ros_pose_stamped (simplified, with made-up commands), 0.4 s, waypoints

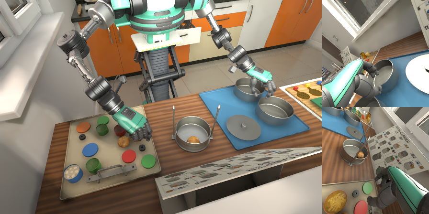R 613 -293 123, 6 -2 -100, 68 73 3, 33, tips 15 14 124, 15 80 126, 6 44 74, -10 40 66, -22 39 59. L 584 295 91, 29 16 -94, -81 -49 -33, 30, tips 15 -24 124, 24 -69 125, 6 -70 125, -10 -40 66, -21 -39 59. Base. Camera 987 -325 624, -68 22 -70, 35 94 -5
right_pose: {position: {x: 0.6129, y: -0.2930, z: 0.1228}, orientation: {x: 0.366, y: 0.930, z: 0.002, w: 0.032}}
right_gripper: {position: 0.0331}
right_thumb: {thumb_x: 0.0150, thumb_y: 0.0136, thumb_z: 0.1244}
right_index: {index_x: 0.0147, index_y: 0.0800, index_z: 0.1255}
right_middle: {middle_x: 0.0061, middle_y: 0.0435, middle_z: 0.0740}
right_ring: {ring_x: -0.0100, ring_y: 0.0398, ring_z: 0.0659}
right_little: {little_x: -0.0217, little_y: 0.0392, little_z: 0.0593}
left_pose: {position: {x: 0.5845, y: 0.2947, z: 0.0913}, orientation: {x: -0.859, y: 0.483, z: -0.088, w: 0.143}}
left_gripper: {position: 0.0302}
left_thumb: {thumb_x: 0.0148, thumb_y: -0.0243, thumb_z: 0.1243}
left_index: {index_x: 0.0237, index_y: -0.0695, index_z: 0.1253}
left_middle: {middle_x: 0.0063, middle_y: -0.0696, middle_z: 0.1251}
left_ring: {ring_x: -0.0095, ring_y: -0.0400, ring_z: 0.0662}
left_little: {little_x: -0.0214, little_y: -0.0394, little_z: 0.0594}
base: {forward: 0.0000, left: 0.0000, turn_left: 0.000}

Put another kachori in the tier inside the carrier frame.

right_pose: {position: {x: 0.5384, y: -0.3596, z: 0.0621}, orientation: {x: 0.386, y: 0.921, z: 0.029, w: -0.037}}
right_gripper: {position: 0.0334}
right_thumb: {thumb_x: 0.0149, thumb_y: 0.0132, thumb_z: 0.1244}
right_index: {index_x: 0.0147, index_y: 0.0802, index_z: 0.1255}
right_middle: {middle_x: 0.0061, middle_y: 0.0436, middle_z: 0.0735}
right_ring: {ring_x: -0.0101, ring_y: 0.0399, ring_z: 0.0654}
right_little: {little_x: -0.0215, little_y: 0.0392, little_z: 0.0593}
left_pose: {position: {x: 0.5844, y: 0.2947, z: 0.0913}, orientation: {x: -0.859, y: 0.483, z: -0.088, w: 0.143}}
left_gripper: {position: 0.0307}
left_thumb: {thumb_x: 0.0150, thumb_y: -0.0238, thumb_z: 0.1243}
left_index: {index_x: 0.0237, index_y: -0.0696, index_z: 0.1252}
left_middle: {middle_x: 0.0063, middle_y: -0.0697, middle_z: 0.1250}
left_little: {little_x: -0.0213, little_y: -0.0395, little_z: 0.0595}
base: {forward: -0.0001, left: 0.0000, turn_left: 0.000}
